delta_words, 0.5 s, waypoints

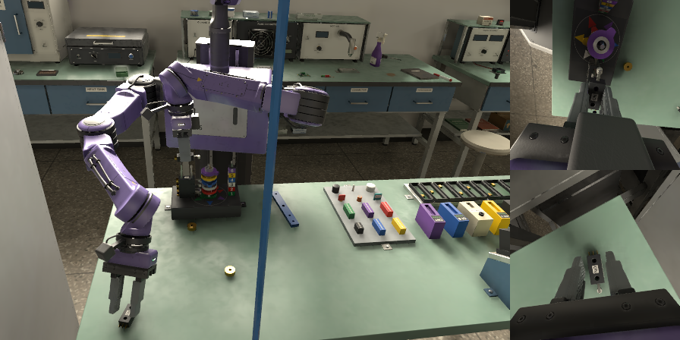R -232 660 544, -8 87 -49, -99 0 16, 33. L -166 518 951, 6 100 -4, 15 -5 -99, 21. Base. Camera 698, 3 51 86, 100 -5 0

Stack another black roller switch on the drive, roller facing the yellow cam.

R right 2 down 16 away 1 tipaway 0 L down 21 away 1 close 21 B500500500
